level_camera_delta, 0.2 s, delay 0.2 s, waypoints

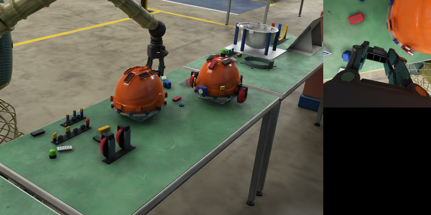R 6 729 1948, 0 100 0, -92 0 -39, 51. Base. Camera 875, 2 43 90, 100 -5 0

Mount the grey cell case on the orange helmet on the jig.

R509485478499540500490 B499500500
